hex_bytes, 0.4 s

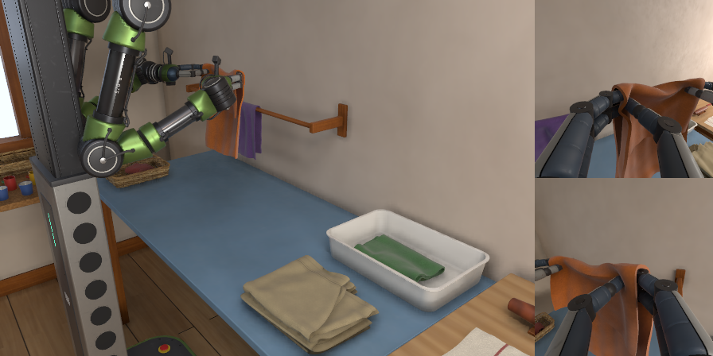R -111 268 1494, 40 0 92, 92 0 -40, 0, tips 0 -6 146, 12 6 147, -12 5 147. L -225 269 1647, 99 0 12, 12 0 -99, 0, tips 0 7 146, 12 -6 147, -12 -6 147. Base. Camera 811, -1 38 93, 100 3 0

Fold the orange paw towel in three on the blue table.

800800800800800800FFF800800800800800800800800800800800800800800800FFF800800800800800800800800800800800800
